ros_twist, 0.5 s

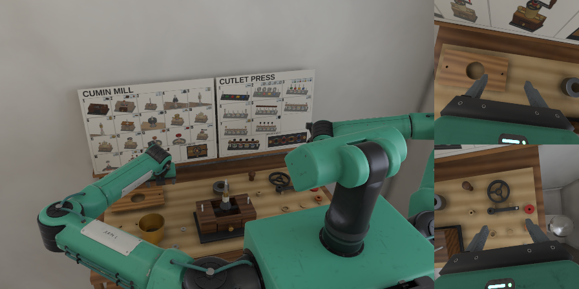R 588 -250 166, 35 0 -94, 1 -100 0, 84. L 713 278 114, 47 -4 -88, -8 -100 0, 83. Camera -290 343 932, 80 -23 -55, -27 -96 0

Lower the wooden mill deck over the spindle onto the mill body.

right_twist: {linear: {x: 0.000, y: 0.000, z: 0.000}, angular: {x: 0.00, y: 0.00, z: 0.00}}
right_gripper: {position: 0.084}
left_twist: {linear: {x: 0.045, y: 0.052, z: -0.086}, angular: {x: 0.00, y: -0.02, z: 0.05}}
left_gripper: {position: 0.083}
